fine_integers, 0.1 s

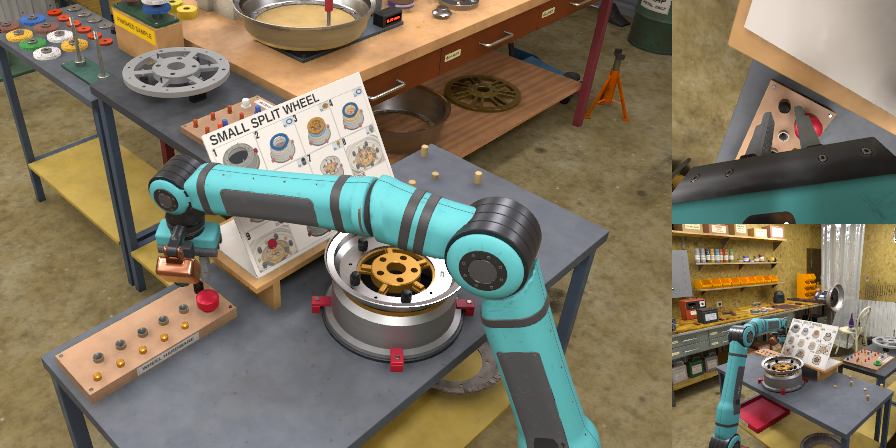R 692 465 50, 9 -5 -99, -55 -84 0, 30. Base. Camera -378 736 986, 70 -38 -60, -46 -89 2
69203,46476,5044,29794,-8931,1530,2976,0,0,0

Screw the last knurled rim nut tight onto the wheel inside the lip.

69429,46233,3785,29793,-8933,1527,2976,-12,-5,1
